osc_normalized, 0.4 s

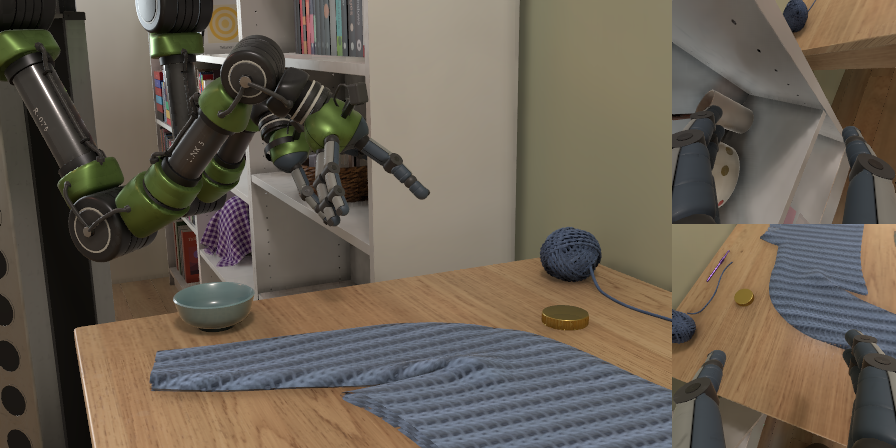R 689 -231 139, 62 -27 -73, -41 -91 -1, 126, tips 0 -75 146, 12 74 147, -12 74 147. L 515 69 94, 84 13 -53, -26 -76 -60, 126, tips 0 75 145, 12 -74 147, -12 -74 147. Camera 1055 -1156 350, -41 88 -24, 91 41 -3

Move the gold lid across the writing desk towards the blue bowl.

[0.000, 0.000, 0.000, 0.000, 0.000, 0.000, -0.60, 0.000, 0.000, 0.000, 0.000, -0.198, 0.036, 0.000, -0.198, 0.036, 0.000, 0.000, 0.000, 0.000, 0.000, 0.000, -1.00, 0.000, 0.000, 0.000, 0.000, 0.000, 0.000, 0.000, 0.000, 0.000]
